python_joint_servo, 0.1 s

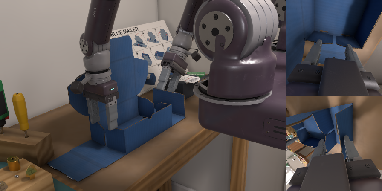R joints 15 33 47 75 50 48 -54, 449 -163 945, 2 58 -81, -4 -81 -58, 51. L joints -8 27 48 75 1 30 -86, 457 133 936, 0 -1 -100, -100 4 0, 64. Torso joints 804. Base. Camera -138 663 1300, 60 -72 -35, -78 -63 -5
right.servo_j([0.263, 0.570, 0.817, 1.303, 0.878, 0.831, -0.944])
right.gripper.move(0.051)
left.servo_j([-0.132, 0.469, 0.840, 1.305, 0.017, 0.524, -1.493])
left.gripper.move(0.064)
torso.move(0.804)
base.move(0.000, 0.000, 0.000)

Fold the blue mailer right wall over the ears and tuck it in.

right.servo_j([0.271, 0.592, 0.810, 1.290, 0.845, 0.807, -0.926])
right.gripper.move(0.057)
left.servo_j([-0.125, 0.487, 0.842, 1.295, 0.016, 0.521, -1.499])
